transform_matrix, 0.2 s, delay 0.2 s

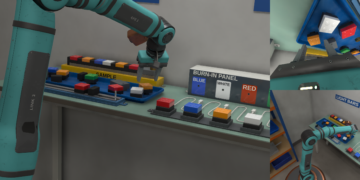R 769 -104 75, 35 31 -88, -66 75 1, 60. Camera -712 -676 453, 89 37 -26, 40 -92 5
matrix: -0.668 -0.659 0.347 0.769 -0.581 0.753 0.311 -0.104 -0.466 0.006 -0.885 0.075; gripper: 0.060

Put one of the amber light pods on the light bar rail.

matrix: -0.651 -0.675 0.348 0.772 -0.595 0.738 0.318 -0.106 -0.471 0.000 -0.882 0.074
